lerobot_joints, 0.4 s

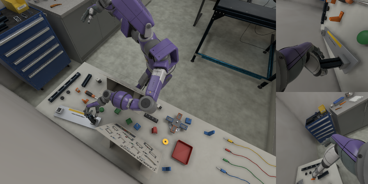R joints 37 83 42 142 79 -112 144, 363 -353 480, 78 31 -54, 16 -94 -31, 96, tips 15 -12 123, 24 105 124, 6 106 125, -10 40 66. L joints 91 44 -93 101 8 -55 26, 622 184 120, 56 51 -65, -69 72 -3, 40, tips 14 -19 124, 24 -74 125, 6 -75 125, -10 -40 64. Torso joints 460. Base. Camera 511 663 1063, -26 -45 -85, -87 50 1
{"right_j1.pos": 37.1, "right_j2.pos": 83.4, "right_j3.pos": 42.1, "right_j4.pos": 141.9, "right_j5.pos": 78.8, "right_j6.pos": -112.0, "right_j7.pos": 143.7, "right_grip.pos": 100, "right_thumb_x.pos": 15.0, "right_thumb_y.pos": -12.3, "right_thumb_z.pos": 123.0, "right_index_x.pos": 24.0, "right_index_y.pos": 105.4, "right_index_z.pos": 124.4, "right_middle_x.pos": 6.1, "right_middle_y.pos": 106.3, "right_middle_z.pos": 125.3, "right_ring_x.pos": -9.9, "right_ring_y.pos": 40.1, "right_ring_z.pos": 66.1, "left_j1.pos": 91.4, "left_j2.pos": 44.3, "left_j3.pos": -93.2, "left_j4.pos": 100.7, "left_j5.pos": 7.9, "left_j6.pos": -55.0, "left_j7.pos": 26.1, "left_grip.pos": 42, "left_thumb_x.pos": 14.5, "left_thumb_y.pos": -18.9, "left_thumb_z.pos": 124.1, "left_index_x.pos": 23.5, "left_index_y.pos": -73.7, "left_index_z.pos": 125.1, "left_middle_x.pos": 6.4, "left_middle_y.pos": -74.6, "left_middle_z.pos": 125.0, "left_ring_x.pos": -9.9, "left_ring_y.pos": -39.7, "left_ring_z.pos": 64.1, "t1.pos": 459.8, "forward.pos": 0.0, "left.pos": 0.0, "turn_left.pos": 0.0}

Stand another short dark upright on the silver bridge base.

{"right_j1.pos": 36.0, "right_j2.pos": 82.7, "right_j3.pos": 40.8, "right_j4.pos": 141.3, "right_j5.pos": 76.7, "right_j6.pos": -110.6, "right_j7.pos": 142.0, "right_grip.pos": 93, "right_thumb_x.pos": 15.0, "right_thumb_y.pos": -4.3, "right_thumb_z.pos": 124.0, "right_index_x.pos": 24.0, "right_index_y.pos": 93.9, "right_index_z.pos": 125.4, "right_middle_x.pos": 6.1, "right_middle_y.pos": 97.8, "right_middle_z.pos": 125.3, "right_ring_x.pos": -9.9, "right_ring_y.pos": 40.4, "right_ring_z.pos": 65.7, "left_j1.pos": 91.7, "left_j2.pos": 44.5, "left_j3.pos": -93.1, "left_j4.pos": 101.5, "left_j5.pos": 8.4, "left_j6.pos": -55.6, "left_j7.pos": 25.8, "left_grip.pos": 48, "left_thumb_x.pos": 14.7, "left_thumb_y.pos": -15.9, "left_thumb_z.pos": 124.5, "left_index_x.pos": 23.5, "left_index_y.pos": -77.7, "left_index_z.pos": 125.1, "left_middle_x.pos": 6.1, "left_middle_y.pos": -77.6, "left_middle_z.pos": 125.0, "left_ring_x.pos": -9.9, "left_ring_y.pos": -40.0, "left_ring_z.pos": 65.3, "t1.pos": 459.8, "forward.pos": 0.0, "left.pos": 0.0, "turn_left.pos": 0.0}
